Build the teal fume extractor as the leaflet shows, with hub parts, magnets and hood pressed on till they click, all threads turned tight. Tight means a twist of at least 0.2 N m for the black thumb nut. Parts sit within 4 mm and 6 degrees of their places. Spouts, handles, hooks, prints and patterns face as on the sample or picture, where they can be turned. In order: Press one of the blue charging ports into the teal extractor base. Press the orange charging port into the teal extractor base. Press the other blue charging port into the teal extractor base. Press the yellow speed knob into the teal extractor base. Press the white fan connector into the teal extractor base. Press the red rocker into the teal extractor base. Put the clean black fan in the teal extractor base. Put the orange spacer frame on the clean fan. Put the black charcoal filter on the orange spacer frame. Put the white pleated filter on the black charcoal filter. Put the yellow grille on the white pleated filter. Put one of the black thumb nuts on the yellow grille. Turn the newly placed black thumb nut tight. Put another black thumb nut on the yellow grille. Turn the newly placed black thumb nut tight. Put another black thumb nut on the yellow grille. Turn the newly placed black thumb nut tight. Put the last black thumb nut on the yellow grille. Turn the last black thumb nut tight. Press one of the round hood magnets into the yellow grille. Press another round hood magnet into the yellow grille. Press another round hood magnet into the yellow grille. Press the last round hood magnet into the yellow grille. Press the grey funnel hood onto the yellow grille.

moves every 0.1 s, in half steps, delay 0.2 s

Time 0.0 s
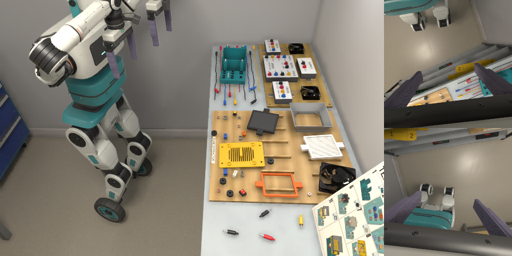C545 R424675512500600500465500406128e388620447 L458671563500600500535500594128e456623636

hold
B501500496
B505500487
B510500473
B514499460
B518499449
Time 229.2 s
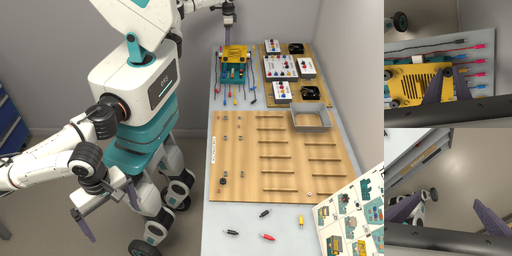C545 R435699356500600500427500432128e367661369 L536730648500600500516500599024e470664613

L502502499500604500500
L502502499499604498500
L501502498499604498500
L501502498500604500500
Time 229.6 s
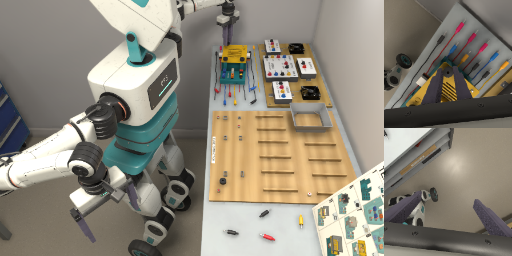C545 R435700356500600500427500432128e367661369 L536730648500600500581500559024e470664614

L501502498500604500500
L501502498500604500500e498508501
L499502498498604501510
L499502498498604501509
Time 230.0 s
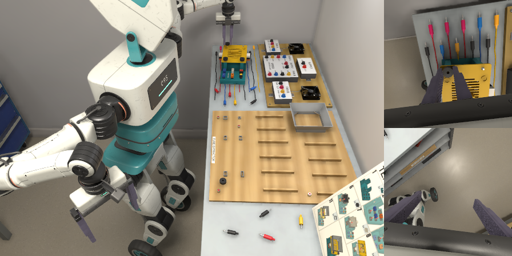C545 R435699356500600500427500432128e367661369 L536730648500600501599500485024e469664613

L500502500500596500500
L500502500500560500500
hold
L500500500
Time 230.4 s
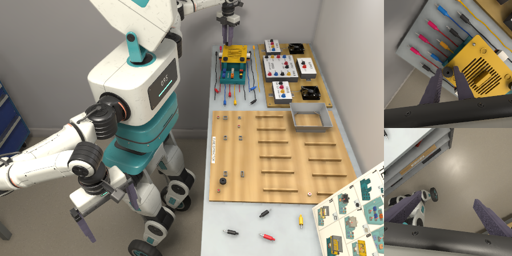C545 R435699356500600500427500432128e367661369 L536730648500600500564500423034e469665614

L500500500500500500500
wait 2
L500500500500454500500
L500498500500408500500
L500498500500392500500
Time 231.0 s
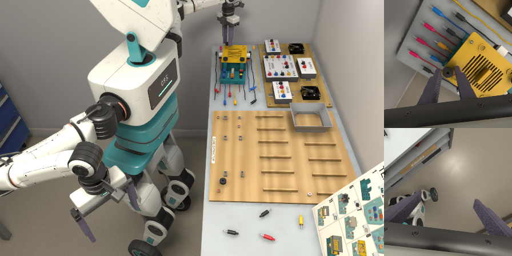C545 R435699356500600500427500432128e367661369 L536731648500600500565501424033e469665614

L500500500500390500500e500506500
L500502500499390498500
L500500500500390500500
L500500500500390500500
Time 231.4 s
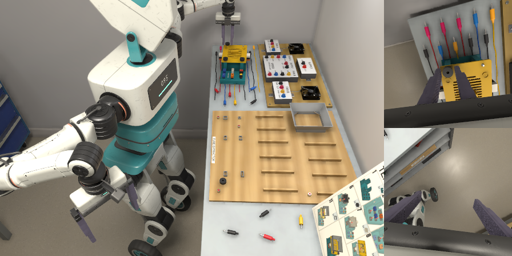C545 R435699356500600500427500432128e367661369 L536730648500600500600500494033e469665614

L502500499500390500500
L498500501500390500500
L500500500500390500500
L500500500500390500500e500504500
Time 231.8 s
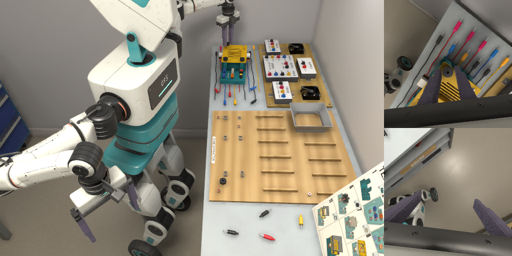C545 R435699356500600500427500432128e367661369 L536731648500600500572500570033e469664613

L500500500500392500500
L500500500500392500500
L500500500500390500500
L500500500500390500500
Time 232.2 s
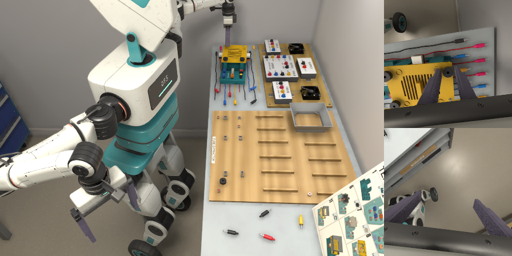C545 R435699356500600500427500432128e367661369 L536731648500600500498500600033e469664614

L500500500500390500500
L500500500500390500500e500504500
L500500500500390500500
L500500500500390500500
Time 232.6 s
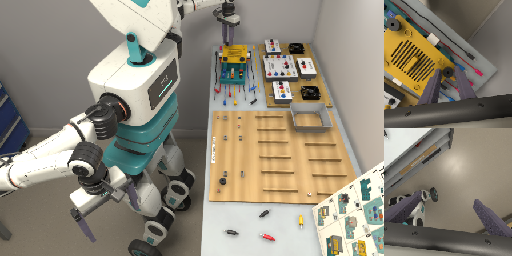C545 R435699356500600500427500432128e367661369 L536730648500600500425500566033e469663613

L500500500500390500500
L500500500500390500500
L500500500499390498500
L500500500499392498500e494504500
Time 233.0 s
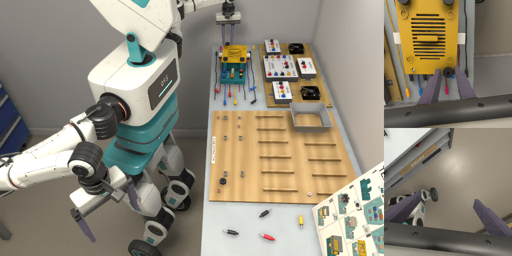C545 R435699356500600500427500432128e367661369 L536730648499600500401499489033e470663613

L500500500500392500500
L502500499500390500500
L500500500500390500485
L500500500500390500500
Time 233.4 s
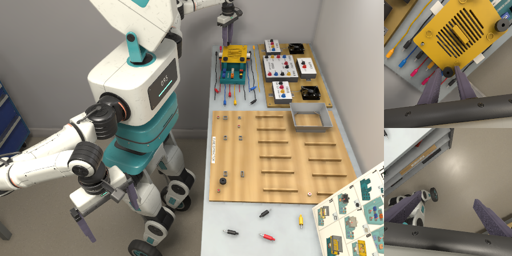C545 R435699356500600500427500432128e367661369 L536730648500600500441500420033e469663613

L500500500500398500500
L500500500500438500500
L500500500500488500500
L499500498500546500500e498510501
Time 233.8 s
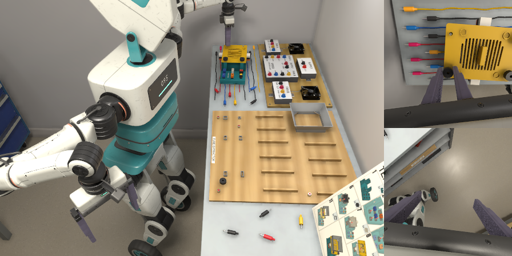C545 R435699356500600500427500432128e367661369 L536730648500600500512500401024e470662613

L499500498500588500492
L500500500500606500500
L500500500500610500500
L500500500500610500500
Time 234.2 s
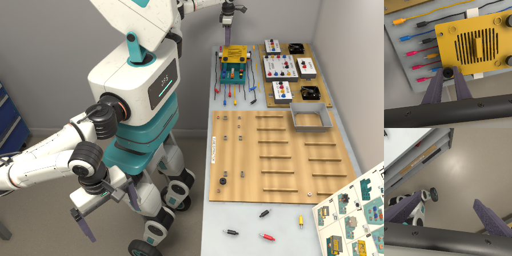C545 R435699356500600500427500432128e367661369 L536730648500600500472500404024e469663613

L500500500500610500500
L500500500500610500500
L500500500500610500500
L500500500500610500500e502508501
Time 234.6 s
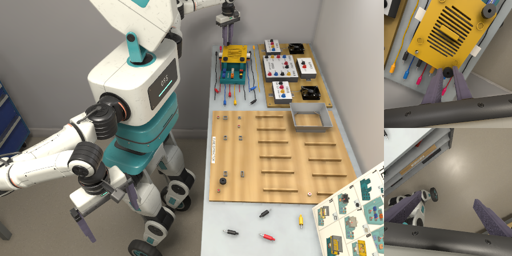C545 R435699356500600500427500432128e367661369 L536730648500600500410500456024e469663613

L501500502500610500500
L501500502500610500500
L501500502500610500500
L502500501500610500500
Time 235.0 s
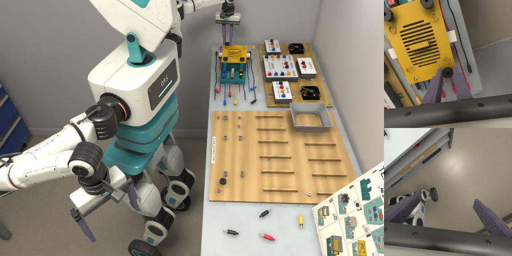C545 R435699356500600500427500432128e367661369 L536731648500600500407500536024e469664613

L502500501500610500500
L502500499500610500500
L502500499499610498500
L502500499499610498500e501508502
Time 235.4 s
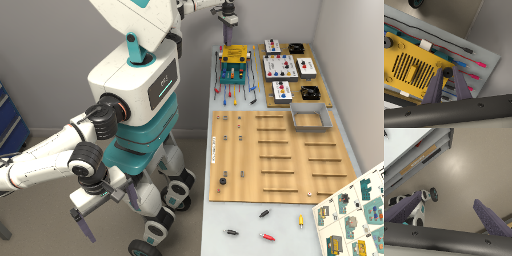C545 R435699356500600500427500432128e367661369 L536731648499600500464500593024e470664613

L502500499500610500500
L502500499500610500500
L502500499500610500500
L502500499500610500500
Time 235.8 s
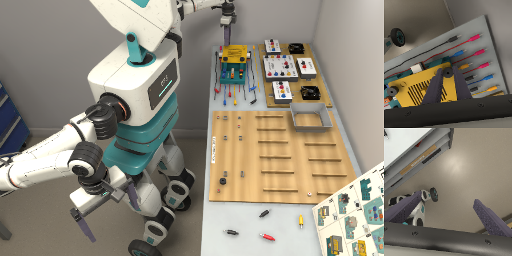C545 R435699356500600500427500432128e367661369 L536731648500600500544500590024e469664614

L501500498500610500500
L501500498500610500500
L501500498498610501500e504506501
L501500498498610501500
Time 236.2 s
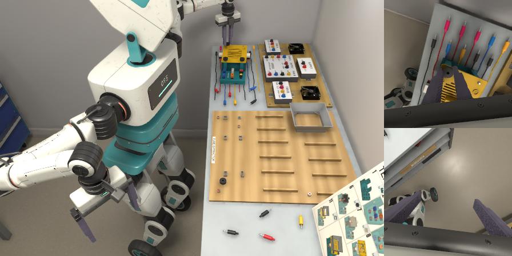C545 R435699356500600500427500432128e367661369 L536731648500600501596500528024e469664613

L501500498500610500510
L501500498500610500509
L499500498500602500500
L499500498500564500500
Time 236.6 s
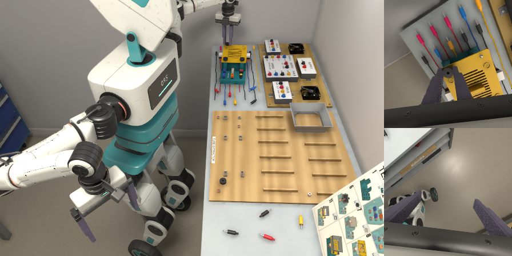C545 R435699356500600500427500432128e367661369 L536731648500600500586500449024e469665614

L499500498500524500500
hold
hold
hold
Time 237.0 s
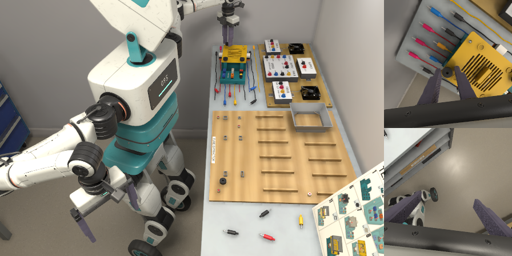C545 R435699356500600500427500432128e367661369 L536731648500600500559500419033e469664613

hold
L500500500500454500500
L500500500500408500500e502506501
L500500500500390500500
L500500500500390500500
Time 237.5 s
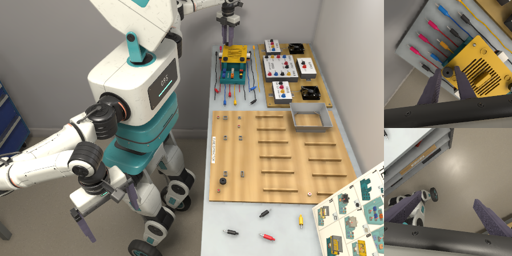C545 R435699356500600500427500432128e367661369 L536731648500600500577500436033e469664613

L498500501500390500500
L500500500500390500500
L500500500500390500500
L502500499500390500500
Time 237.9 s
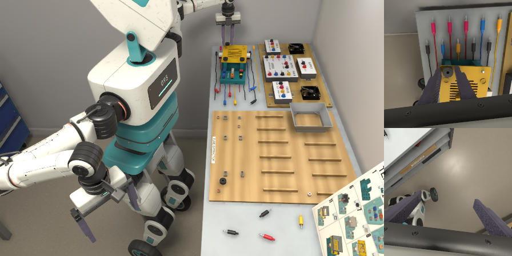C545 R435699356500600500427500432128e367660369 L536731648500600500599500513033e469664614

L500500500500390500500e500508500
L500500500500390500500
L500500500500390500500
L500500500500390500500
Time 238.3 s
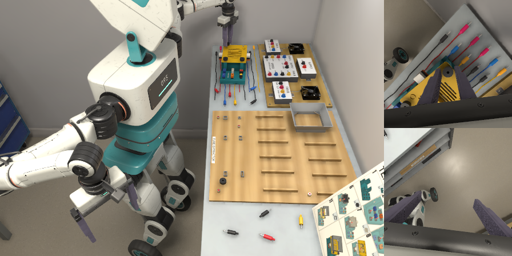C545 R435700356500600500427500432128e367661369 L536731648500600500557500582033e469664614

L500500500500390500500
L500500500500390500500
L500500500499390498500
L500500500499390498500
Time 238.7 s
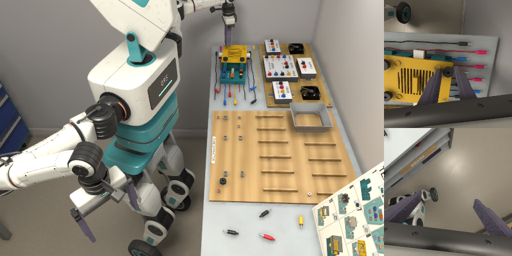C545 R435699356500600500427500432128e367661369 L536731648500600500478499598033e469664614

L500500500500390500500
L500500500500390500500e500504500
L500500500500390500500
L500500500500390500500
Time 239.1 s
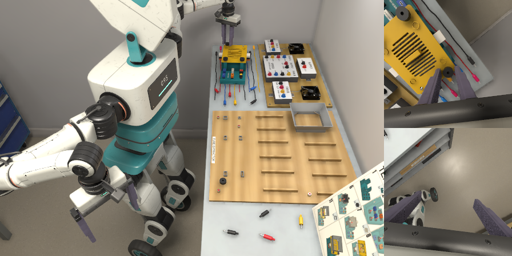C545 R435699356500600500427500432128e367661369 L536731648500600500413500550033e469663613

L500500500500390500500
L500500500500390500500
L500500500499390498500
L500500500499390498500e498502501
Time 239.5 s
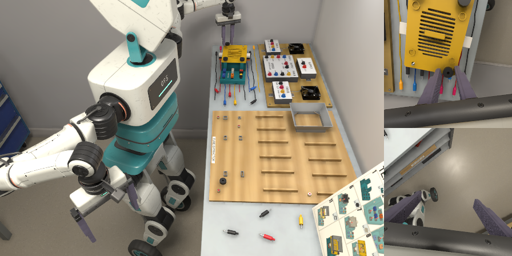C545 R435699356500600500427500432128e367661369 L536731648499600500405500470033e469663613

L500500500500390500500
L500500500500390500485
L500500500500390500500
L500500500500398500500e500500500
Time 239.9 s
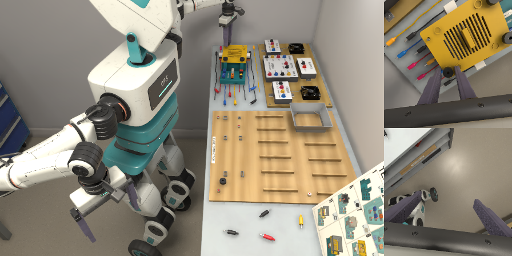C545 R435699356500600500427500432128e367661369 L536731648500600500458500409033e469663613

L500500500500438500500
L500500500500488500500
L500500500500544500500
L500500500500588500493
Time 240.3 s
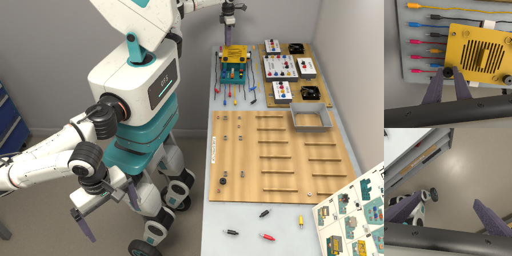C545 R435699356500600500427500432128e367661369 L536731648500600500515500401023e469663613

L500500500500608500504
L500500500500610500500
L500500500500610500500e498510501
L500500500500610500500
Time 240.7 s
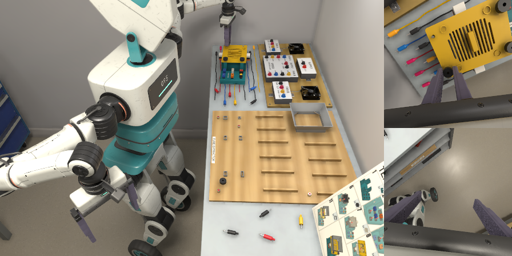C545 R435699356500600500427500432128e367661369 L536731648500600500452500412023e469663613

L500500500500610500500
L500500500500610500500
L500500500500610500500
L500500500500610500500
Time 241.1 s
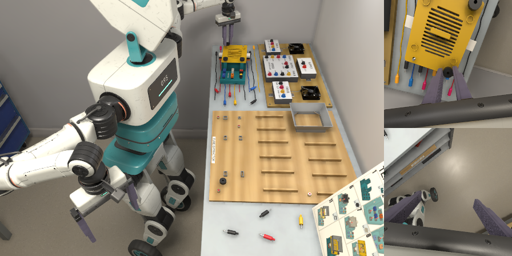C545 R435699356500600500427500432128e367661369 L536731648500600500403500476023e469664614

L500500500500610500500
L500500500500610500500
L502500499500610500500e500510500
L502500499500610500500
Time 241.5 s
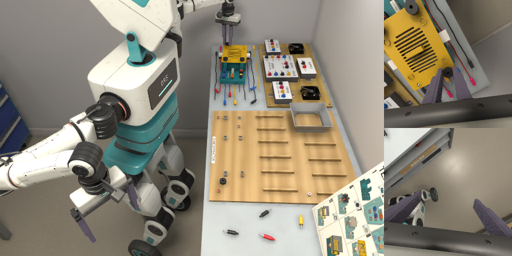C545 R435699356500600500427500432128e367661369 L536731648500600500416500555023e469663613

L502500499500612500500
L502500499500612500500
L502500499500610500500
L502500499500610500500
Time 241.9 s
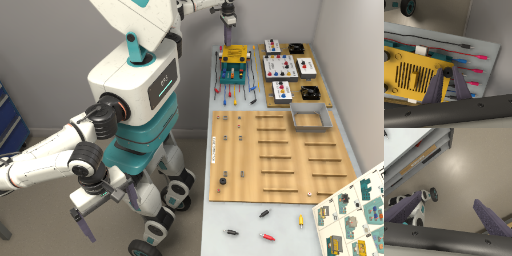C545 R435699356500600500427500432128e367661369 L536731648500600500485500599023e469664614

L502500499500610500500
L502500499500610500500
L502500499500610500500e500508500
L502500499500610500500
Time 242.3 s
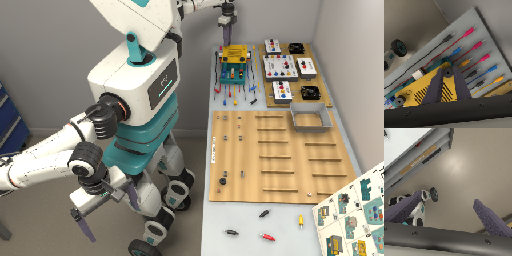C545 R435699356500600500427500432128e367661369 L536731648500600500562500578023e469664614

L501500498500610500500
L501500498500612500500
L501500498500612500500
L501500498500610500510
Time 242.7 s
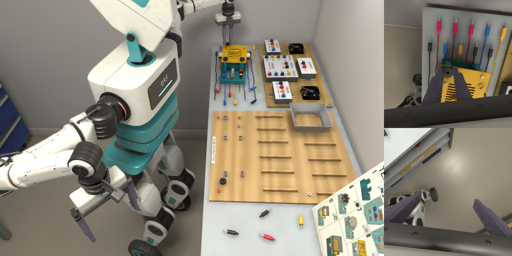C545 R435699356500600500427500432128e367661369 L536731648500600500600500507023e469665614

L499500498500610500500
L499500498500602500500
L500500500500564500500
hold
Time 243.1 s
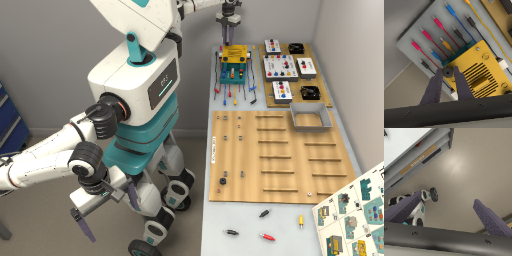C545 R435699356500600500427500432128e367661369 L536731648500600500573500431033e469664614

L500502500500504500500
Le498510501
L500500500
hold
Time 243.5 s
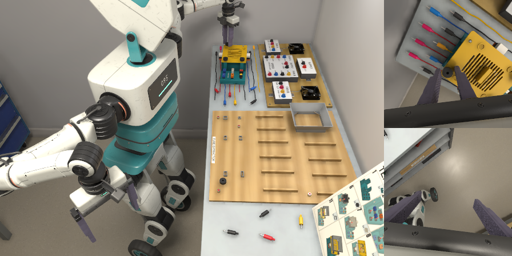C545 R435699356500600500427500432128e367661369 L536731648500600500558500418033e470664613

hold
hold
L500500500500454500500
L500500500500406500500
L500500500500390500500
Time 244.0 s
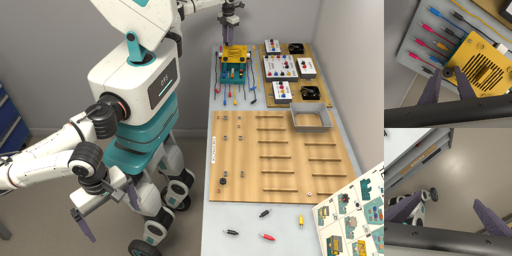C545 R435699356500600500427500432128e367660369 L536731648500600500558500419033e469665614

L500500500500390500500
L498500501500390500500
L498500501500390500500
L500500500500390500500e500504500
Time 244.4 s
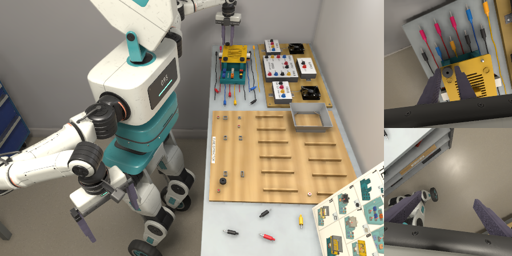C545 R435699356500600500427500432128e367660369 L536731648500600500598500481033e470665614

L502500499500390500500
L502500499500390500500
L500498500500390500500
L500500500500390500500
